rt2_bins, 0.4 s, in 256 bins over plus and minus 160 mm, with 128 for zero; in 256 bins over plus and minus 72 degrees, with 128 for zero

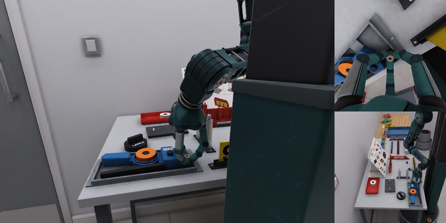R 109 102 32, 0 0 -100, -98 -19 0, 14, tips 0 -16 152, 13 8 152, -13 7 152. Base. Camera -245 265 273, 92 -29 -27, -31 -95 -3

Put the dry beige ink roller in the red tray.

0 128 128 133 128 128 128 255 128 131 127 124 126 127 131 126 126 128 128 128
